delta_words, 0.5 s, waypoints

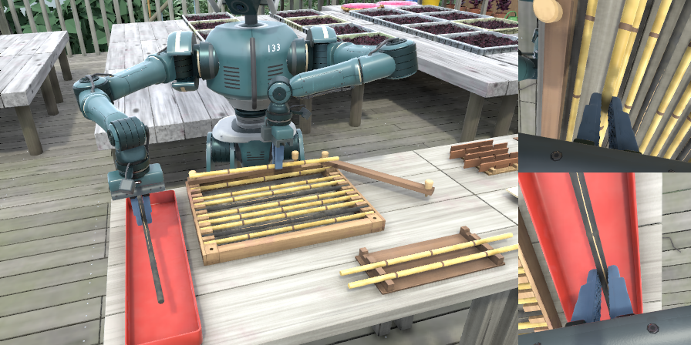R -275 539 777, 0 100 0, -94 0 -34, 10. L 38 537 1028, -3 100 -2, 27 -1 -96, 10. Base. Camera 1429, -1 48 88, 100 2 0

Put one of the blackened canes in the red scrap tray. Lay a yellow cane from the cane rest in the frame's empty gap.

R left 11 down 2 near 11 cw 4 close 10 L left 10 down 8 away 8 tipleft 1 close 10 B500500500
